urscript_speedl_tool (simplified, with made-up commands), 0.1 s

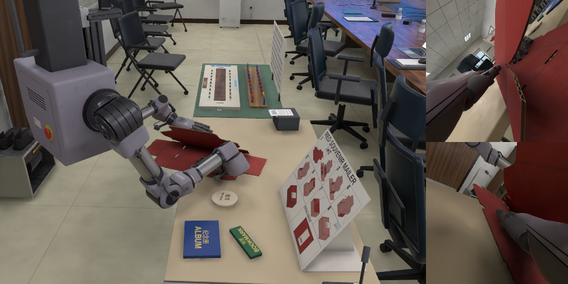R 5 928 1391, -15 95 28, -53 -31 79, 30, tips 55 104 75, 30 143 97, 5 154 101, -20 144 99, -44 123 85. L -80 883 1633, 45 89 -3, -79 41 46, 33, tips 63 -100 74, 30 -144 97, 5 -154 102, -20 -145 97, -45 -123 84. Base. Camera 1664, 1 47 88, 100 -1 0

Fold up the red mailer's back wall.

right: speedl(in_tool([0.000, 0.000, 0.000, 0.00, 0.00, 0.00]), a=5)
right: rq_move(216)
right: set_thumb([0.000, 0.000, 0.000])
right: set_index([0.000, 0.000, 0.000])
right: set_middle([0.000, -0.010, 0.010])
right: set_ring([0.000, 0.000, 0.000])
right: set_little([0.000, 0.000, 0.000])
left: speedl(in_tool([-0.122, 0.024, -0.007, -0.02, -0.40, -0.20]), a=5)
left: rq_move(147)
left: set_thumb([0.018, 0.012, -0.003])
left: set_index([0.000, 0.000, 0.000])
left: set_middle([0.000, 0.000, 0.000])
left: set_ring([0.000, 0.000, 0.000])
left: set_little([0.000, 0.000, 0.000])
set_base([0.000, 0.000, 0.00])
